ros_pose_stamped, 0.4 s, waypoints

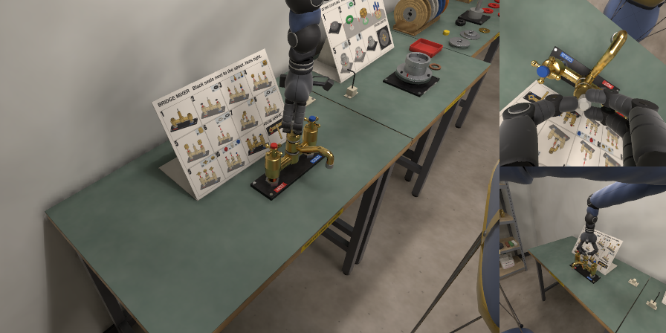R 617 -325 170, 1 1 -100, -24 97 0, 9, tips 0 -18 158, 15 13 159, -15 13 159. Camera 313 507 844, 34 -64 -69, -88 -47 0
pose: {position: {x: 0.6169, y: -0.3254, z: 0.1702}, orientation: {x: -0.121, y: 0.993, z: 0.002, w: 0.004}}
gripper: {position: 0.0087}
thumb: {thumb_x: 0.0000, thumb_y: -0.0180, thumb_z: 0.1576}
index: {index_x: 0.0152, index_y: 0.0131, index_z: 0.1587}
middle: {middle_x: -0.0152, middle_y: 0.0132, middle_z: 0.1594}

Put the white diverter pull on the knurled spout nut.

pose: {position: {x: 0.6164, y: -0.3254, z: 0.1715}, orientation: {x: -0.121, y: 0.993, z: 0.002, w: 0.004}}
gripper: {position: 0.0151}
thumb: {thumb_x: 0.0000, thumb_y: -0.0221, thumb_z: 0.1584}
index: {index_x: 0.0152, index_y: 0.0167, index_z: 0.1595}
middle: {middle_x: -0.0152, middle_y: 0.0169, middle_z: 0.1602}
